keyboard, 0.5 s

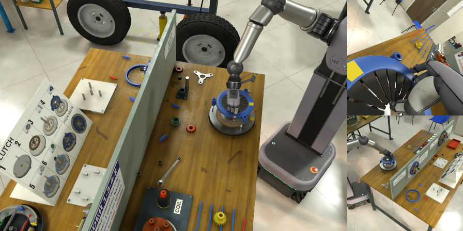R 268 1125 928, 5 100 -5, -14 -4 -99, 30, tips 15 18 97, 13 82 105, 5 38 53, -9 37 47. Base. Camera 1244, 0 78 63, 100 0 0

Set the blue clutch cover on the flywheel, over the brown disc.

> a1 f10 s2 q1 x15
